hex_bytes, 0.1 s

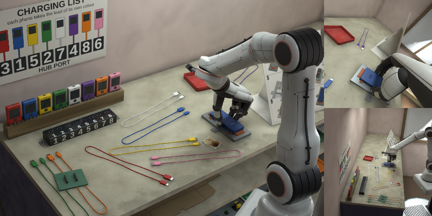R 322 1104 1565, 2 100 1, 79 -2 61, 45, tips 21 36 177, 34 102 178, 9 102 178, -14 59 81, -31 59 73. Camera 1139, 5 57 82, 100 -8 0

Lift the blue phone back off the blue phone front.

8008017E6800800800C61800800800800800800800800800800800800800800800
